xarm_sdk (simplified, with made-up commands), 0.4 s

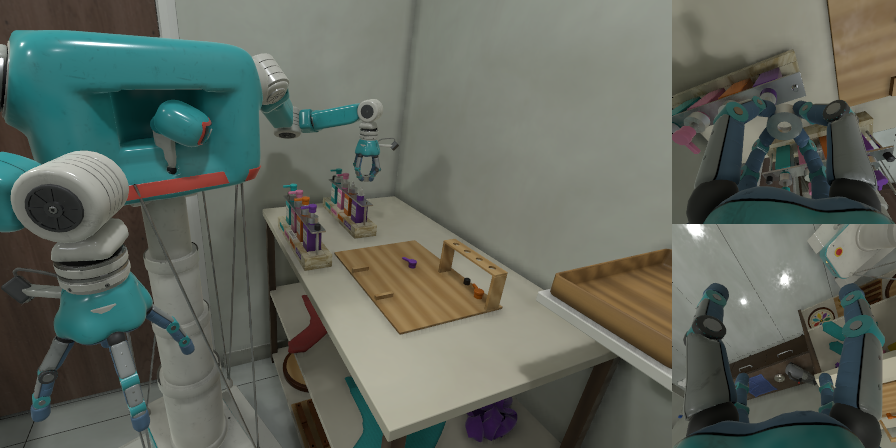R 485 -202 215, 0 0 -100, 0 100 0, 126, tips 0 -73 123, 72 0 123, 0 72 123, -72 0 123. L 50 630 209, 0 0 -100, 99 11 0, 29, tips 0 21 122, 21 0 123, 0 -21 123, -21 0 122. Base. Camera 867 -232 542, -68 62 -40, 66 75 4
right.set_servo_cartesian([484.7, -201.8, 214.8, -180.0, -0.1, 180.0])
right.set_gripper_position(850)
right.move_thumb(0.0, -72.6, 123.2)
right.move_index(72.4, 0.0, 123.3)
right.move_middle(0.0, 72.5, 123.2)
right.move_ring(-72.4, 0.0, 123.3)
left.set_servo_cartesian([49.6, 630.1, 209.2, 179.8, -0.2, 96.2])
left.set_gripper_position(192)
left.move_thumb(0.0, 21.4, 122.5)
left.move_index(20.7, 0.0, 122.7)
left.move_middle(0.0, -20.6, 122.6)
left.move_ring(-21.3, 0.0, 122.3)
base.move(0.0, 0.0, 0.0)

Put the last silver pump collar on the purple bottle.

right.set_servo_cartesian([484.9, -201.7, 214.7, -180.0, -0.1, 180.0])
right.move_thumb(0.0, -72.5, 123.2)
right.move_index(72.3, 0.0, 123.3)
right.move_middle(0.0, 72.3, 123.3)
right.move_ring(-72.3, 0.0, 123.3)
left.set_servo_cartesian([22.7, 637.2, 189.2, 179.9, -0.3, 100.4])
left.set_gripper_position(92)
left.move_thumb(0.0, 9.4, 116.9)
left.move_index(2.6, 0.0, 113.4)
left.move_middle(0.0, -2.5, 114.0)
left.move_ring(-5.0, 0.0, 114.3)
base.move(0.1, 0.0, 0.0)
